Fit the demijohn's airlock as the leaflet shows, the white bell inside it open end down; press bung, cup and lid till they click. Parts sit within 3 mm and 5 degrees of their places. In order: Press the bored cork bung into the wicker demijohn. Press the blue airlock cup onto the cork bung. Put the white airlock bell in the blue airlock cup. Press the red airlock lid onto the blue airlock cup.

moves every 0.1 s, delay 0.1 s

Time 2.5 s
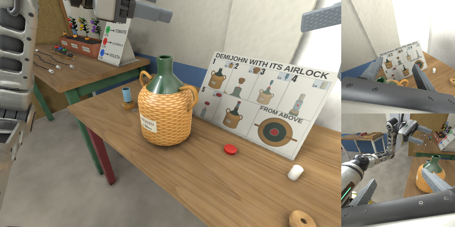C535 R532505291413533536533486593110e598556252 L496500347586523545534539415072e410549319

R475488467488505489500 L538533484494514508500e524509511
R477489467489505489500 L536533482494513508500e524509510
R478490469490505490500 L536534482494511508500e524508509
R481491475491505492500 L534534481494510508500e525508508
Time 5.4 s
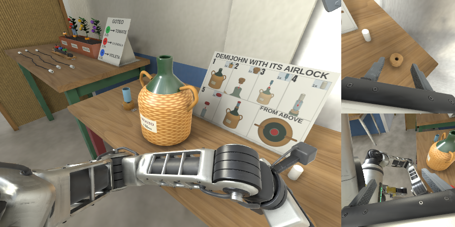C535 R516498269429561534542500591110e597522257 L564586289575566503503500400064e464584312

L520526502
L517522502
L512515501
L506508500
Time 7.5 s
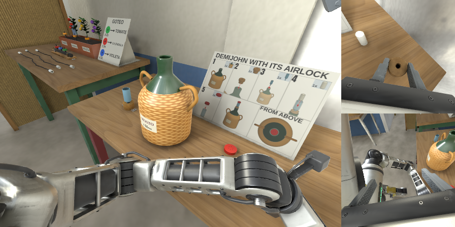C535 R516498269428561534542500591110e597522257 L572589291575566503504500400044e470584310

L479461520500498502500
L475463523500498501500
L473466525500497501500
L471468527500497502500
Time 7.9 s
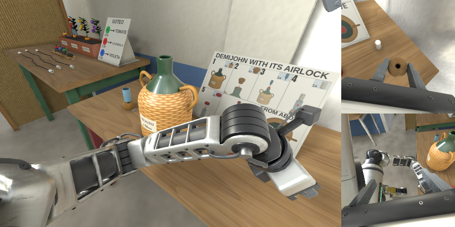C535 R516498269428561534542500591110e597522257 L563571300573568505507500400044e468575318

L470470528500497502500
L469472528499496501500
L468473528499495501500
L467474529500494501500
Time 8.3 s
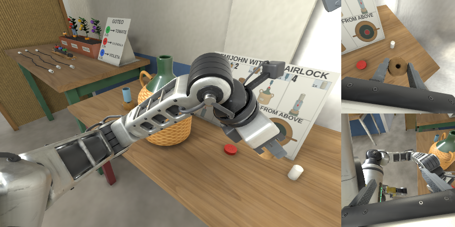C535 R516498269428561534542500591110e597522257 L550558312572569509512500401044e459568324

L466476529500494501500e479487507
L466477529500493501500
L466477530500492501500
L465478530500491501500
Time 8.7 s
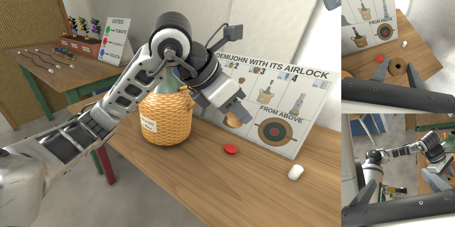C535 R516497269428561534542500591110e597522257 L534546325570570515522500402044e449561328

L464479530500490500500e466480502
L463479531500489500500e464479501
L463479531501488499500
L463481530501487499500e470484496
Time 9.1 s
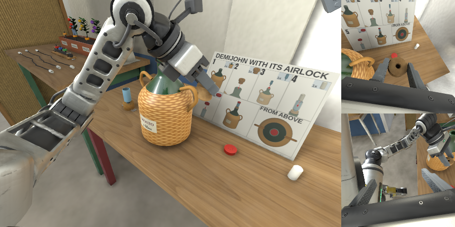C535 R516498269428561534542500591110e597523257 L518537338566570526536500407044e435553329

L462481530500486499500e468480494
L461481531501485499500e473483493
L461482531501484499500e478488493
L462484530501483499500
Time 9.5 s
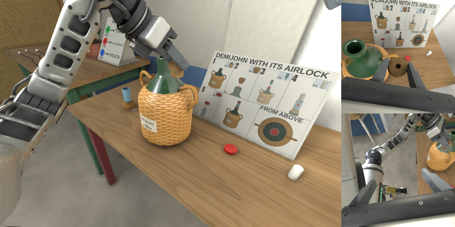C535 R516497269428561534542500591110e597522257 L501528352561569540555500417044e422546327

L465486528502483499500
L472488522502486499500
L480491515501490499500
L490496508501494499500
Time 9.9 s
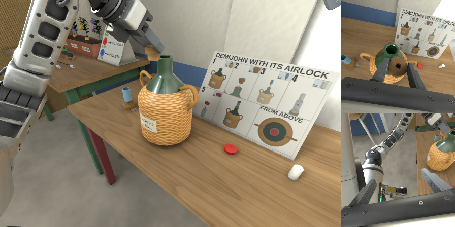C535 R516497269428561534542500591110e597522257 L486521364550567555573500432044e415542324

L497499503
hold
hold
L509500510
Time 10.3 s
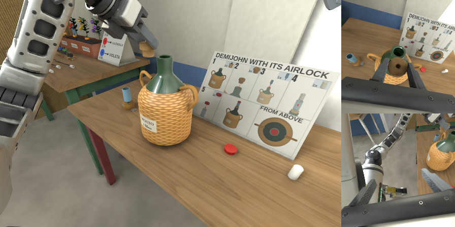C535 R516497269428561534542500591110e597522257 L483520366548566558577500436044e414541323

L517500520
L521501525
L521501525500500500500
L516503519
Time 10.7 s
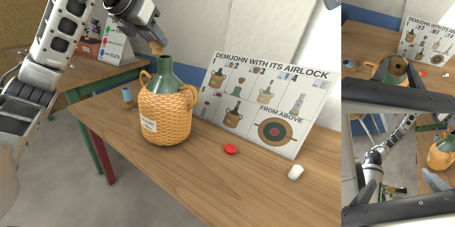C535 R516497269429561534542500591110e597522257 L490520375548566557577500436044e421541327

L510505511
L504507505
L500510501
L499511500
